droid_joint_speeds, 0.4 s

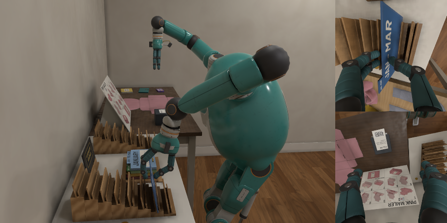R joints 107 95 -58 109 116 -110 -45, 386 -343 368, 1 0 -100, 0 100 0, 126, tips 0 -75 146, 12 74 147, -12 74 147. L joints 81 122 -92 130 -97 45 -140, 343 468 111, 28 3 -96, -95 -13 -28, 17, tips 0 2 142, 12 -32 147, -12 -32 147. Torso joints 451. Base. Camera 285 1313 576, 2 -96 -28, -100 -3 1

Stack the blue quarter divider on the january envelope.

[0.00, 0.00, 0.00, 0.00, 0.00, 0.00, 0.00, 0.00, 0.000, 0.000, 0.000, 0.000, 0.000, 0.000, 0.000, 0.000, 0.000, 0.00, 0.00, 0.00, 0.00, 0.00, 0.00, 0.00, 0.98, 0.000, -0.013, -0.007, 0.000, 0.029, 0.004, 0.000, 0.027, 0.004, 0.000, 0.000, 0.000, 0.000]
